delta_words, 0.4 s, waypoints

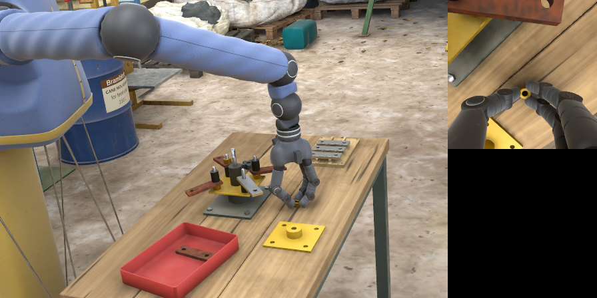R 90 794 1553, 0 100 0, 93 0 36, 7, tips 0 -14 175, 15 16 177, -15 15 177. Base. Camera 816, -5 37 93, 99 12 0

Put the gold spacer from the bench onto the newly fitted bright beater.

R left 9 up 70 close 7t500515493i500487495m500485494
